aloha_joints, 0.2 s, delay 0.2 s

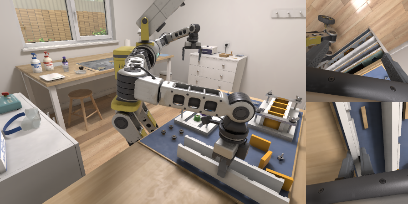R joints 106 86 -111 77 -88 85 -155, 368 -585 56, 0 0 -100, 56 83 0, 13. L joints 113 81 -89 119 105 -109 -44, 330 350 200, 0 0 -100, 100 9 0, 110. Torso joints 371. Base. Camera 207 -981 452, -11 90 -42, 99 13 1
[1.977, 1.407, -1.560, 2.076, 1.839, -1.898, -0.766, 1.00, 1.844, 1.508, -1.931, 1.350, -1.536, 1.492, -2.711, 0.12, 0.371, 0.000, 0.000, 0.000]

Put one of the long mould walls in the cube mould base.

[1.977, 1.408, -1.560, 2.075, 1.838, -1.898, -0.767, 1.00, 1.932, 1.521, -1.806, 1.483, -1.564, 1.699, -2.469, 0.00, 0.371, 0.000, 0.000, 0.000]
